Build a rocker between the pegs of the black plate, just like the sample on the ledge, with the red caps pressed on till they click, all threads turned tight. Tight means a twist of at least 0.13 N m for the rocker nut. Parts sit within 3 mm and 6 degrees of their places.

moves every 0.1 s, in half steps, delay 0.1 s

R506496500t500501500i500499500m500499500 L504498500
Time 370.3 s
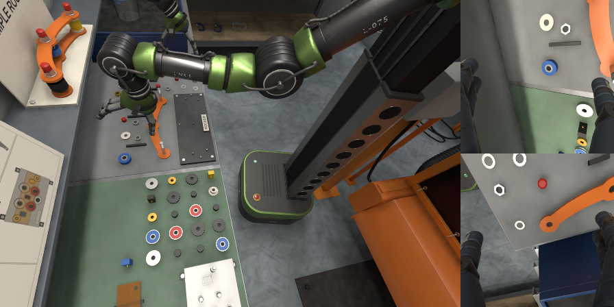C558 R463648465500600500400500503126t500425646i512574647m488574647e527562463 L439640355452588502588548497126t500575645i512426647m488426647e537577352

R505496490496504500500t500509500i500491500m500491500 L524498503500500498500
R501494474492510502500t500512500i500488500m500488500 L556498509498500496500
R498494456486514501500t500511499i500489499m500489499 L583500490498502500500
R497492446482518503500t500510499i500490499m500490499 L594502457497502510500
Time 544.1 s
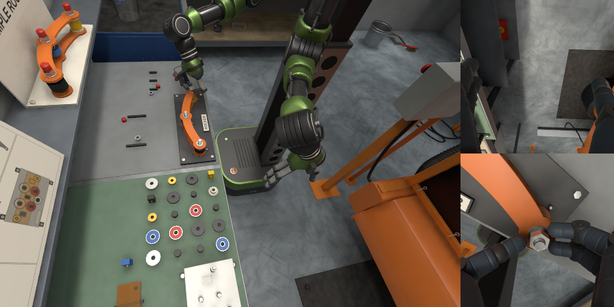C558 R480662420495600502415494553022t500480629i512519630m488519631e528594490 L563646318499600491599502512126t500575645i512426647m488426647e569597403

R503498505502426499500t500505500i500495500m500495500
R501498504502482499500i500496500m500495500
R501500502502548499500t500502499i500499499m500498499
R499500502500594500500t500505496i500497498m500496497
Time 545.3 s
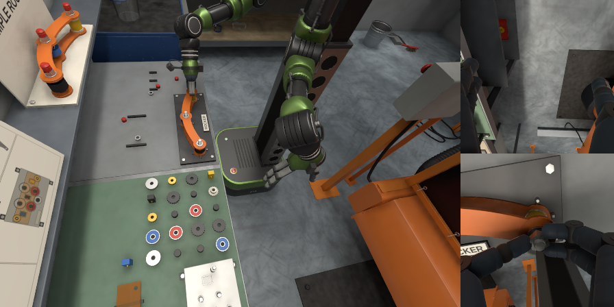C558 R480662420501600506496494600010t500486627i512513629m488513629e537596498 L563647318499600491599502512126t500575645i512426647m488426647e569597403

R501496502497576503500t500503498i500498499m500498499
R502496501498528501500t500499500i500501500m500501500
R504498501499466502500t500498500i500502500m500502500
R504498501501420502500t500497499i500503499m500503499
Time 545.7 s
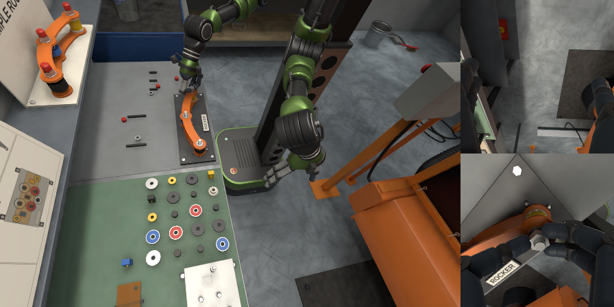C558 R479662421503600504546495589012t500485628i512514630m488514630e540597501 L563646318499600491599502512126t500575645i512426647m488426647e569597403

R504498501499390502500i500503499m500503499
R502498501500378500500t500498500
R502498501498372499500t500499500
R501498502498370499500
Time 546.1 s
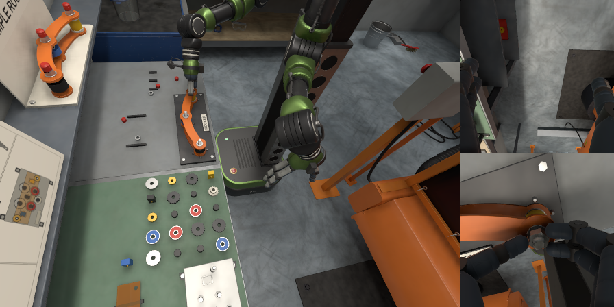C558 R480662421499600506489494599018t500482627i512517629m488517629e537596498 L563646318499600491599502512126t500575645i512426647m488426647e569597403

R501498502499370498500t500499501i500501501m500502501
R501498502501370498500t500499502i500500501m500501501
R501498502501370498500t500499501m500500501
R503498503501370498500t500499501i500500501m500500501
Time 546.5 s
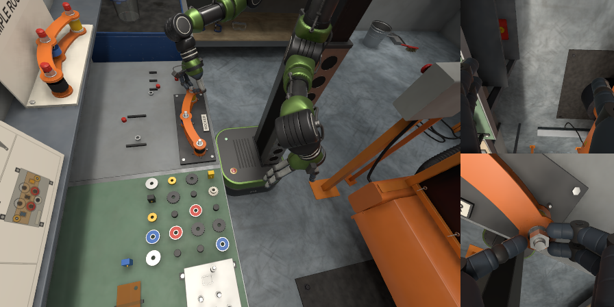C558 R480662420495600502420495560020t500481628i512518630m488518630e529594491 L563646318499600491599502512126t500575645i512426647m488426647e569597403

R503498503502406499500t500504501i500496501m500496501
R503498505502458499500m500495500
R501498502502524501500t500505500i500495500
R499498502500578500500t500502498i500498499m500498499
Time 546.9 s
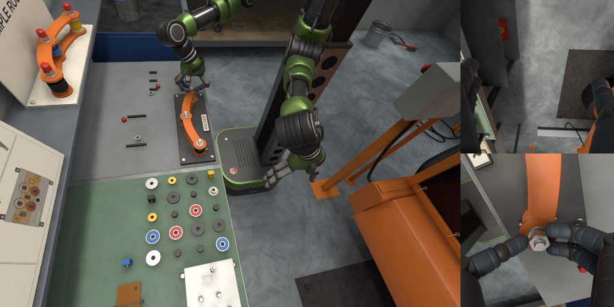C558 R480662420495600499400495505017t500482630i512516631m488516631e524591484 L563647317499600491599502512126t500575645i512426647m488426647e569597403

R499500502500614500500t500505496i500497498m500496498
R499500502500628500500t500506495i500496497m500495497
R501498502500630500500t500507496
R501498502499630502500t500508495i500495497m500495497
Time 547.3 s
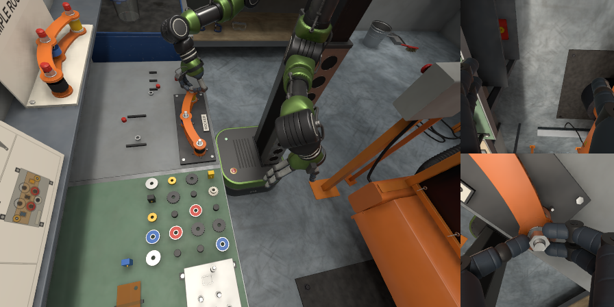C558 R480662420496600503419495559012t500484628i512514630m488514630e528594490 L563646318499600491599502512126t500575645i512426647m488426647e569597404

R501498502499630502500t500509495m500494497
R501498502498630501500i500494497
R501496502497628503500t500509495i500493497m500493497
R501496502497624503500
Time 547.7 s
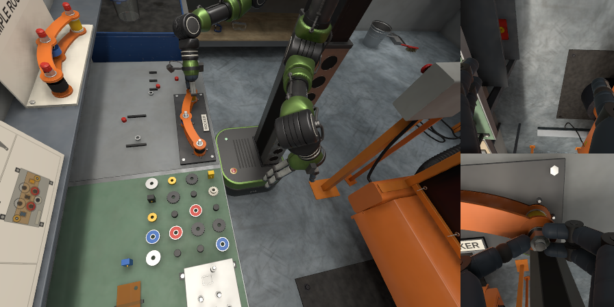C558 R480662420500600506488494599011t500485628i512513630m488513630e536596497 L563647318499600491599502512126t500575645i512426647m488426647e569597403

R501496502497594503500t500505498i500496499m500497499
R502496501497548503500t500501500i500500499m500501500
R502496501499512502500t500499500i500502500m500502500
Rt500497499i500503499m500503499
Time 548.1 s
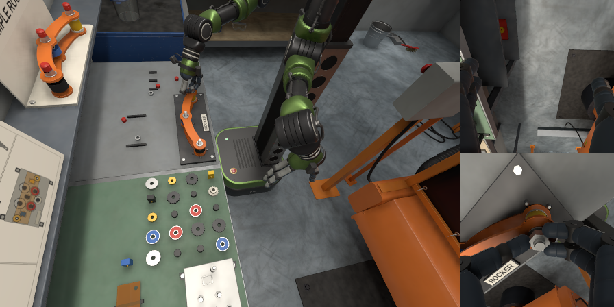C558 R479662421503600505544495590011t500485628i512514630m488513630e540597501 L563646318499600491599502512126t500575645i512426647m488426647e569597403

Rt500497499i500503499m500503499
Rm500503500
R501500502i500501500
Rt500499501i500501501m500502501
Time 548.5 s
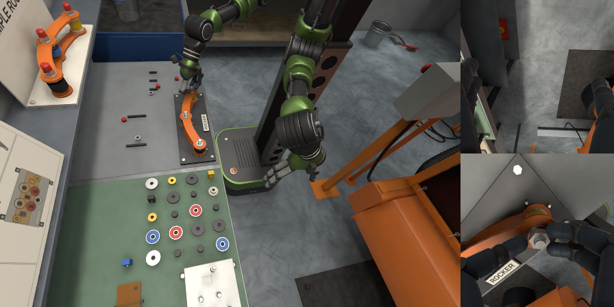C558 R480662420502600505545495589019t500481628i512518630m488517630e540597501 L563647318499600491599502512126t500575645i512426647m488426647e569597403

Rt500499501i500501501
Ri500501501
R503500503t500499501m500501500
Ri500501500
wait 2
R501498504500458500500
R503498505500418500500
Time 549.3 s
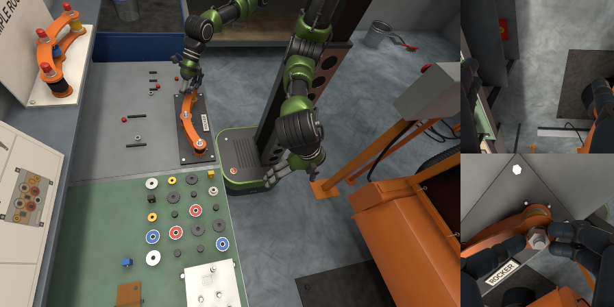C558 R480662420502600505545495589022t500480629i512519630m488519630e540597501 L563646318499600491599502512126t500575645i512426647m488426647e569597403

R501498502500386500500
R502498501498376499500
R502498501498372499500
R502498501498370499500
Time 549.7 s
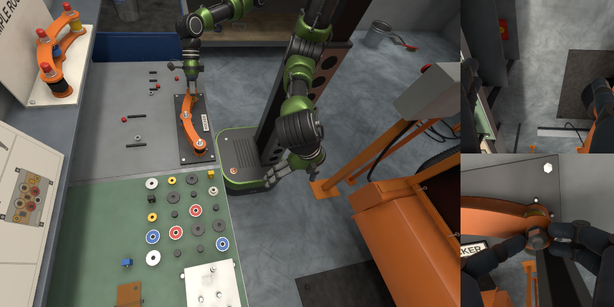C558 R480662421498600506477494597022t500480629i512519630m488519630e537596498 L563646318499600491599502512126t500575645i512426647m488426647e569597403

R502498501499370498500
R501498502499370498500t500501500i500498500m500498500
R501498502501370498500t500502499i500499500m500499500
R503498505501372498500t500501500i500499500
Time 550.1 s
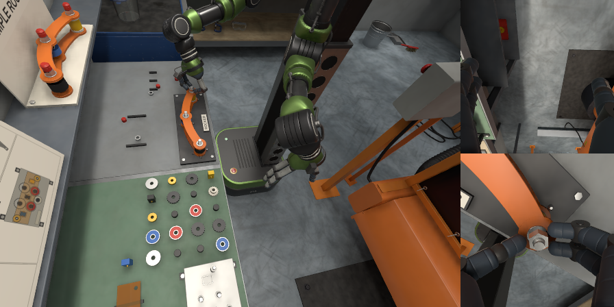C558 R480662421495600502419495558022t500480629i512519630m488519630e529594490 L563646318499600491599502512126t500575645i512426647m488426647e569597403

R503498503502410499500t500505500i500495500m500496500
R503498503502464499500
R501498502502530501500t500504500i500495500m500496500
R499500502500584500500t500503498i500498499m500499499
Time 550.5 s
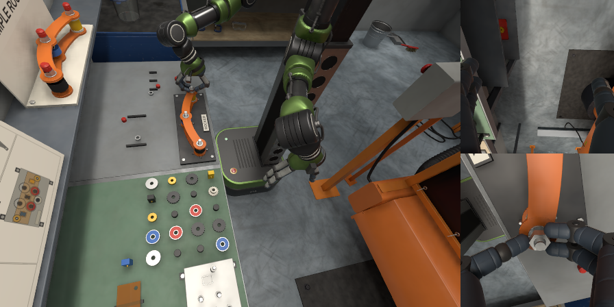C558 R480662421495600500400495506014t500484630i512515631m488515630e524591484 L563647317499600491599502512126t500575645i512426647m488426647e569597403

R499500502500616500500t500507495i500496497m500496497
R499500502500628500500t500511493i500494496m500493496
R499498502500630500500t500509494
R499498502498632501500t500509495i500494498m500493497
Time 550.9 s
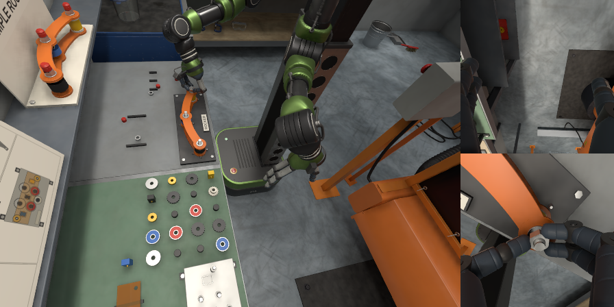C558 R480662421496600504427494568010t500486628i512512629m488514629e528594490 L563646318499600491599502512126t500575645i512426647m488426647e569597404

R499498504498632501500m500494498
R499498504498632501500i500495498
R499498504499628502500t500508496m500495498
R501498504499622504500t500507496i500496498m500496498
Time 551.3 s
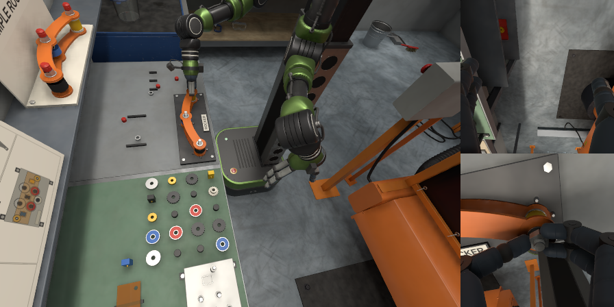C558 R480662421501600506500494600009t500486628i512512629m488513629e537596498 L563647317499600491599502512126t500575645i512426647m488426647e569597403

R501498504497590503500t500504498i500498499m500498499
R501498502497544503500t500500499i500501500m500501500
R501498504499484502500t500499500i500502500m500502500
R503498505499432502500t500497500i500503500m500503500
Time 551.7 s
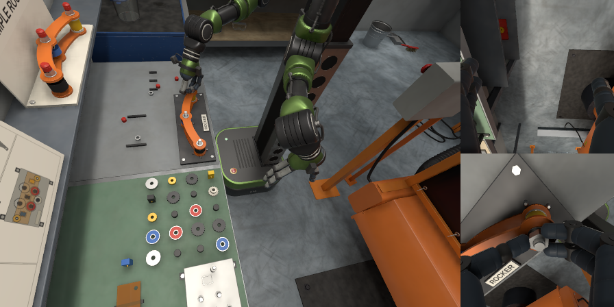C558 R480662421502600505545495589012t500485628i512513630m488514629e540597501 L563646318499600491599502512126t500575645i512426647m488426647e569597403

R503498503500398500500t500497500i500504500m500503500
R504498501498380499500i500503500
R502498501498374499500
R502498501498370499500t500500499m500501500
